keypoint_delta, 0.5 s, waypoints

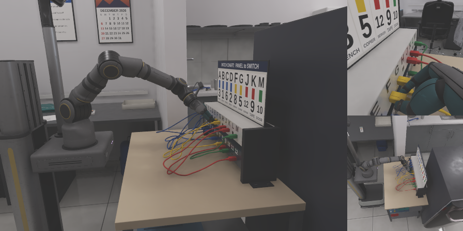R 160 250 947, 68 72 8, 3 8 -100, 1, tips 9 29 103, 13 48 105, 5 37 57. Base. Camera 394, -1 23 97, 100 3 0

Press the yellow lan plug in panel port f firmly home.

R510500503500500497499501507t508535480i508465476m500500496
